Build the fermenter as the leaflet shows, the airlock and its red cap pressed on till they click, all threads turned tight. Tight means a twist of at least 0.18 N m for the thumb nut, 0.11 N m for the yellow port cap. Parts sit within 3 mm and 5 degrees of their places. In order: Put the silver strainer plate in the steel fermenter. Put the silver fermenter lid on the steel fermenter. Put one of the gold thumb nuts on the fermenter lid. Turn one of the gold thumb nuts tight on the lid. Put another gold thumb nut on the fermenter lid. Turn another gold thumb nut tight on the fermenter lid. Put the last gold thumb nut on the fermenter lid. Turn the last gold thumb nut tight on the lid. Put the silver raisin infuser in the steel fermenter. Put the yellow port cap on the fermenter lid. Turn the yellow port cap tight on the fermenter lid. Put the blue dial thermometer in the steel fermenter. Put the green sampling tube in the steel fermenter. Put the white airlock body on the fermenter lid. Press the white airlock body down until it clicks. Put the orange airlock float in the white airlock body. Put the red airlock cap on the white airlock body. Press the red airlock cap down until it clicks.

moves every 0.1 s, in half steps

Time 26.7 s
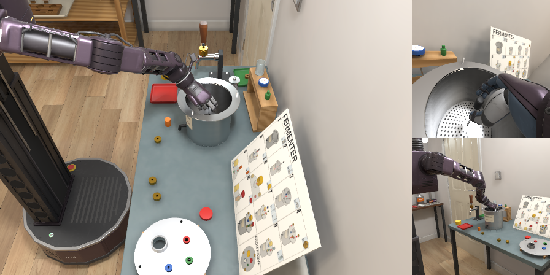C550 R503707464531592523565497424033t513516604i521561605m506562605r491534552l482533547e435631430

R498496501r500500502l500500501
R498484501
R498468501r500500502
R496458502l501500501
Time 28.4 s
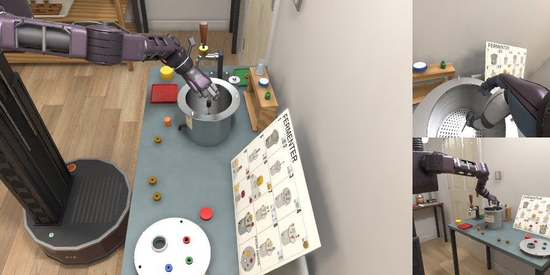C550 R502690461529593523567498426056t513505605i520574606m506574605r491534555l482533550e439617420

R473468413495492507500
R468496398495492507500
R464514391493490508500
R465520388493490508500
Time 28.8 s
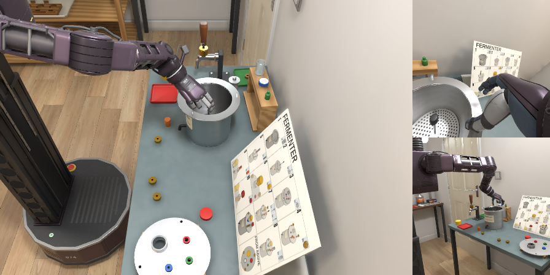C550 R496687442523595521572498430060t513503604i520575605m506576605r491534555l482533550e437611402

R464520389493490508500
R464522389493492508500
R464520389493492508500e454506409
R466520390493492508500e448516412
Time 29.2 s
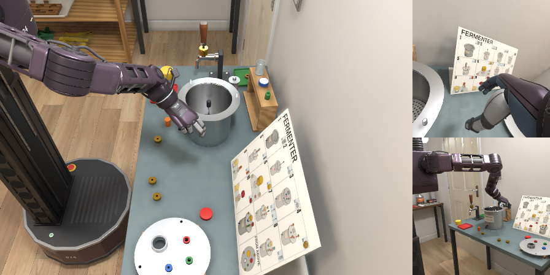C550 R489691420517597518576499435060t513503604i520575605m506576605r491534555l482533550e430610384

R466520390492492506500e441520415
R464520391492490506500e437518422
R464520391492490506500e437516430
R464520391492492506500e439510439
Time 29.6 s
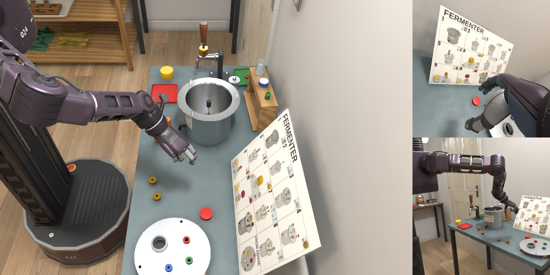C550 R483696397511598514580499440060t513503604i520575605m506576605r491534555l482533550e418614368

R466520390492492506500e434512443
R466520390494492505500
R465520388492490506500
R464522391492490506500e445510465
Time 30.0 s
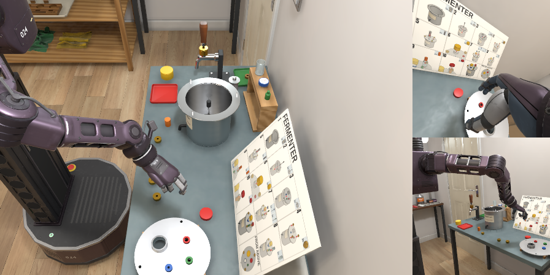C550 R476700375507599509584500445060t513503604i520575605m506576605r491534555l482533550e406615358

R466526394492492506500e453514472
R468534398491492504500
R474548415493492504500
R479562434493494504500
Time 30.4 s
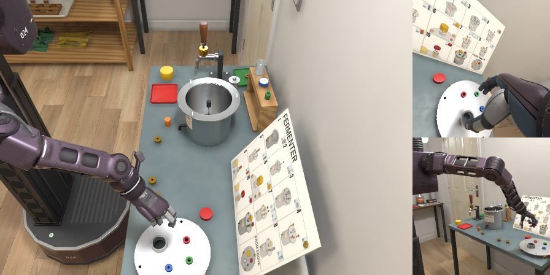C550 R470707355503600504587500450060t513503604i520575605m506576605r491534555l482533550e399618355

R488566461493494504500
R492562479495496503500
R496550493496496502500
R497538499496498502500
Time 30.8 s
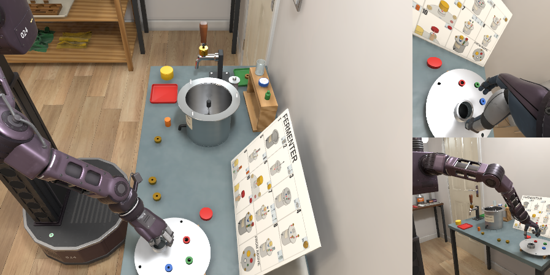C550 R468718349500600501588500453060t513503604i520575605m506576605r491534555l482533550e402626358

R499522503
hold
hold
hold
hold
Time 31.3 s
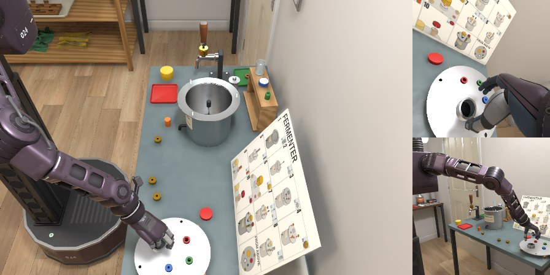C550 R468723348500600500589500454060t513503604i520575605m506576605r491534555l482533550e403628359

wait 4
R501498502
hold
hold
hold
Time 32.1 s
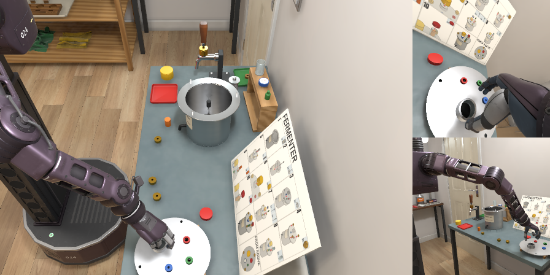C550 R468722348500600500589500454060t513503604i520575605m506576605r491534555l482533550e403628360

R499518503
R499536503
R499546503
R499540503
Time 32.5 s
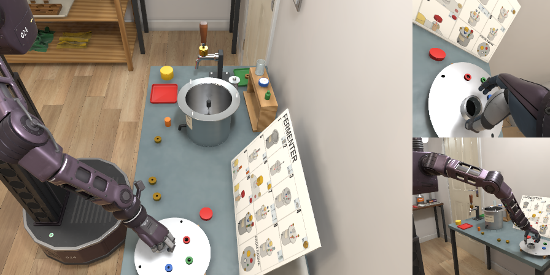C550 R468729348500600500589500454060t513503604i520575605m506576605r491534555l482533550e404633362

R499532503
R498522501
R499512503
R498504501
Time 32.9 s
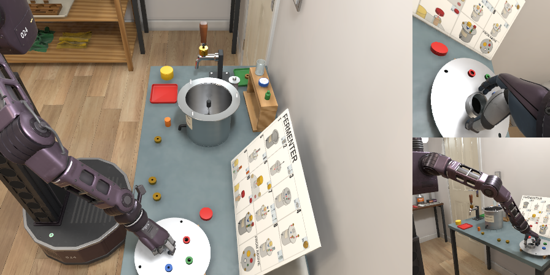C550 R468734349500600500589500454060t513503604i520575605m506576605r491534555l482533550e405638365

hold
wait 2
Rt500506500i500495500m500495500
hold
Rm500495500
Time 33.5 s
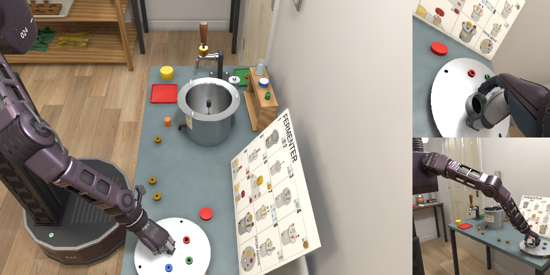C550 R468734349500600500589500454052t513507604i520571605m506572605r491534555l482533550e405638366

Rt500505500i500495500m500495500
Rt500504500i500495500m500495500
Rt500504500i500495500m500495500
Rt500499500i500495500m500495500
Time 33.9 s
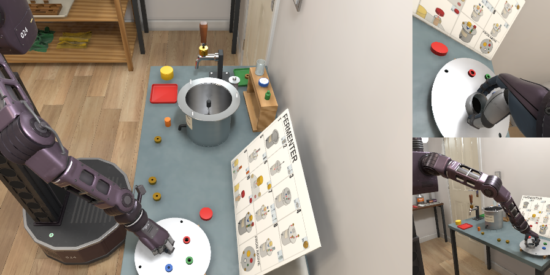C550 R468734349500600500589500454044t513510604i520566605m506567605r491534555l482533550e405638366

Ri500495500m500495500
Ri500495500m500495500
R499498503500498500500t500507499i499497499m500497499
R497498504t501519497i499493498m500493497r500500498l500500498
Rt502530493i498488497m499489496l501500498
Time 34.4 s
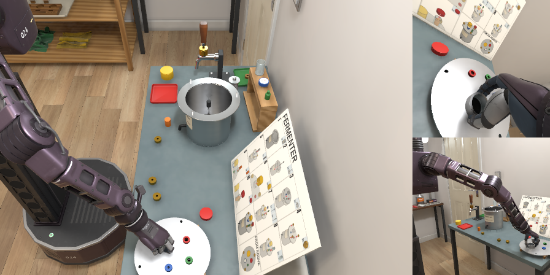C550 R468734349500600500589500454040t513511604i520563605m506563605r491534554l482533549e405638366

Rt502531493i499486497m499487496r500500497
Rt502531492i498484496m499485495l501501498
Rr500500498
Rr500500498l500500498
Rr500500498l500500498
hold
Rr500500498l500501498
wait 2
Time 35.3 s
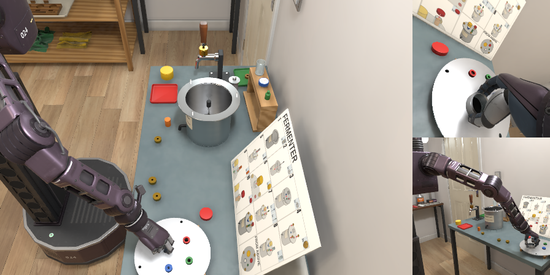C550 R468734349500600500589500454038t512512604i520563605m504563605r492534550l482534544e405638365

R498488501r500501498l500501499
R498476501
R498462501
R498454501
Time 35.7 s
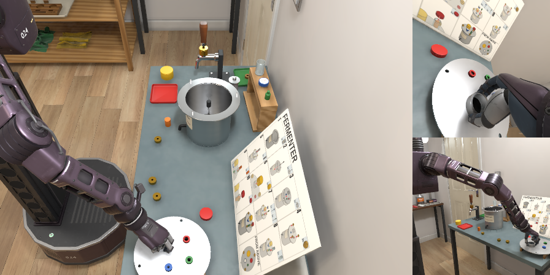C550 R468730348499600500589501454038t512512604i520563605m504563605r492535548l482535543e404635363

R499452503
R499456503
R499466503
R498474501
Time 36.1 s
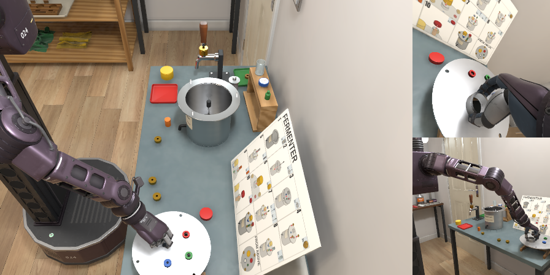C550 R468723349499600500589501454038t512512604i520563605m504563605r492535548l482535543e403628360

R498482501
hold
hold
hold
R501494502498500496500
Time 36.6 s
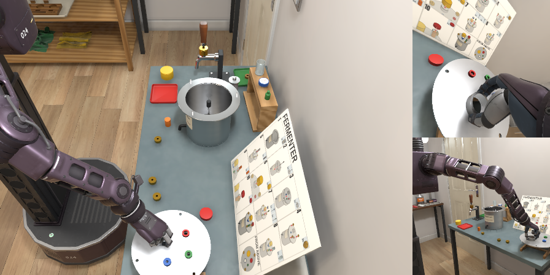C550 R468721349499600500589501454038t512512604i520563605m504563605r492535548l482535543e402627359

hold
hold
hold
R488476495499512498500
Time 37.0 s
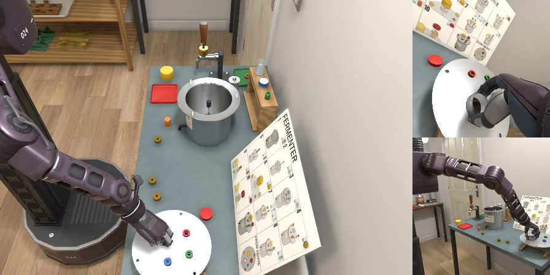C550 R468721349500600500589500454038t512512604i520563605m504563605r492535548l482535543e402627359

R482458486499524498500
R474440479499534498500
R473432477499538498500
R473428476499540498500
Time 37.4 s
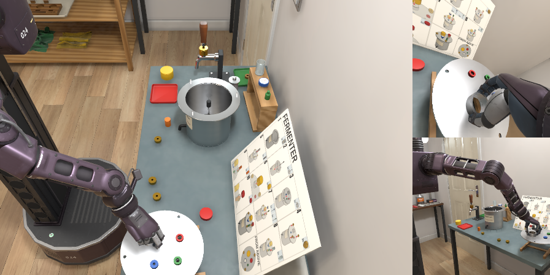C550 R464710344501600500576499435038t512512604i520563605m504563605r492535548l482535543e397621354

R473430476499540498500
R473430476500540500500
R473432477500538500500
R474434479497536499500
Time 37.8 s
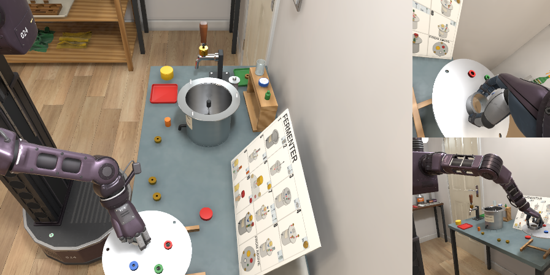C550 R459697339500600500556500417038t512512604i520563605m504563605r492535548l482535543e390616350

R475442481497532499500
R481452485497528499500
R486464489500520500500
R493476495500512500500
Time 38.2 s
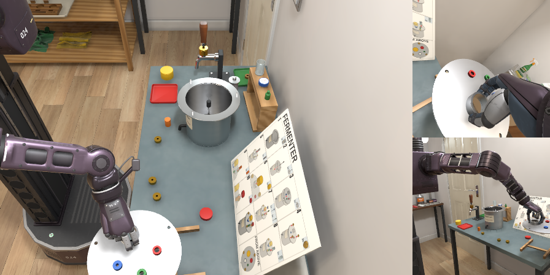C550 R455689336501600500540500409038t512512604i520563605m504563605r492535548l482535543e386613348

hold
R499494503497500499500
R499496503
hold
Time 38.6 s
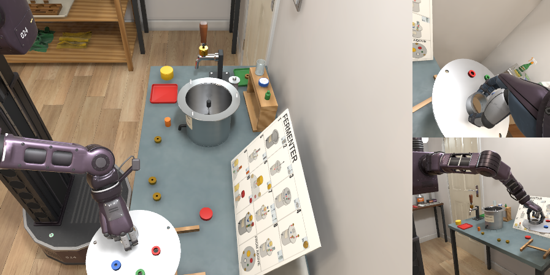C550 R455689335501600499540499408038t512512604i520563605m504563605r492535548l482535543e386612348

hold
R499492503e503494501
R499478503e503480501
R499460503e500462500
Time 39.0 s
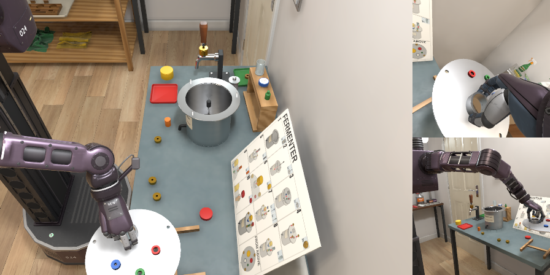C550 R455686335501600499540499408038t512512604i520563605m504563605r492535548l482535543e386611348

R499446503e497454499
R497442504e497452499
R497448504e500454500
R498464501e503462501
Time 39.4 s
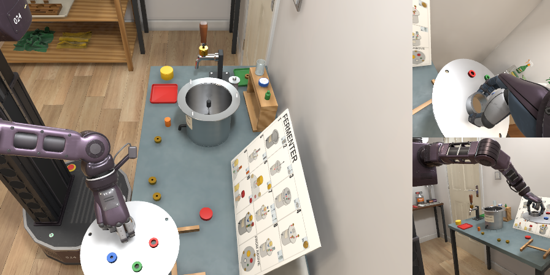C550 R455677335501600499540499408038t512512604i520563605m504563605r492535548l482535543e385602348

R499482503
hold
hold
R498494501
hold
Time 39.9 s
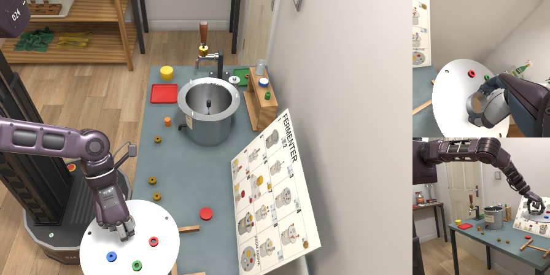C550 R455676335501600499540499408038t512512604i520563605m504563605r492535548l482535543e386599348

hold
B501503502
B504510508
B508519515
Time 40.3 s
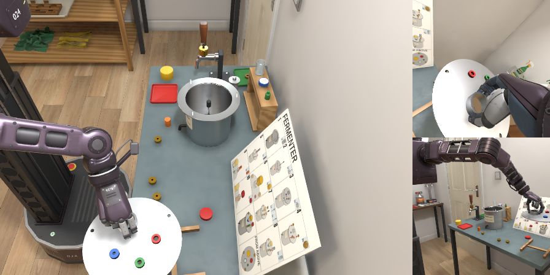C550 R457676339501600500541499409038t512513604i520563605m504563605r492535548l482535543e387599350

B511529523
B514538529
B517545535
B519552540
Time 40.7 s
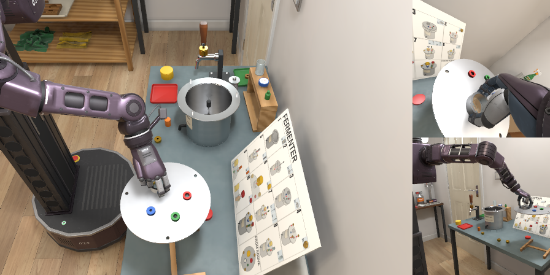C550 R474676367501600500549499413038t512513604i520563605m504563605r492535548l482535543e402599369

R499496503498500501500 B520557545
B522562548
B522564550
B523565551
